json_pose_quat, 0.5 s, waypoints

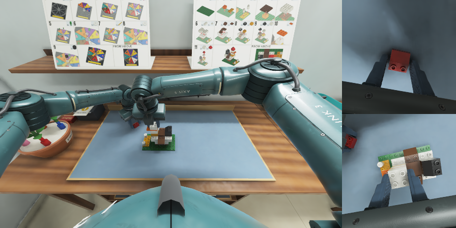R 451 76 145, 26 -1 -97, -2 -100 1, 30. L 564 205 28, 1 0 -100, 73 -68 1, 41. Base. Head 0 42. Camera 113 0 510, 74 0 -67, 0 -100 0
{"right": {"position": [0.451, 0.076, 0.145], "rotation": [0.005, 0.992, -0.009, 0.129], "gripper": 0.030}, "left": {"position": [0.564, 0.205, 0.028], "rotation": [0.002, 0.916, 0.401, 0.004], "gripper": 0.041}, "base": [0.000, 0.000, 0.000], "head": [0.000, 0.732]}

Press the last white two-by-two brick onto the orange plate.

{"right": {"rotation": [0.005, 0.991, -0.009, 0.130], "gripper": 0.041}, "left": {"position": [0.564, 0.204, 0.022], "rotation": [0.003, 0.916, 0.401, 0.004], "gripper": 0.001}, "head": [0.002, 0.732]}
